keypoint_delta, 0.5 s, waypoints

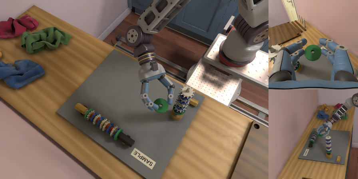R 73 603 267, 29 42 -86, -94 -1 -33, 32, tips 18 -24 146, 18 24 146, -18 32 147, -18 -35 147. Base. Camera 853, -3 88 47, 100 4 0

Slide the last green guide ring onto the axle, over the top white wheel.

R572430531496499499505499502t500500500i500500500m500493499r500508499 B500500500
